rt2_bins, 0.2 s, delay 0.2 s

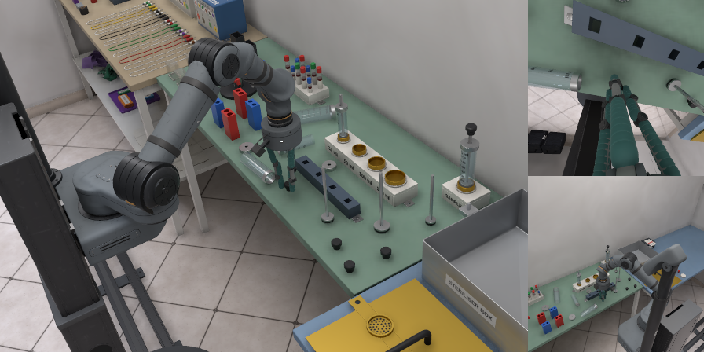R 513 17 43, -1 -1 -100, 86 -51 0, 24. Base. Camera -49 -1159 1069, 31 73 -60, 87 -47 -13

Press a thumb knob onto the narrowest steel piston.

0 127 129 129 128 128 128 255 128 128 128
